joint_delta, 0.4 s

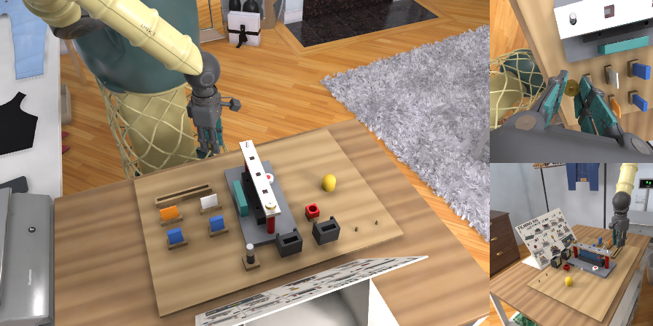R joints 137 17 36 130 -66 -39 37, 532 -54 153, 1 -1 -100, 68 -73 1, 23. Torso joints 655. Base. Camera 1249 -379 894, -59 35 -73, 55 83 -4

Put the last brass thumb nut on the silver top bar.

R451544590465487403087477 B500500500
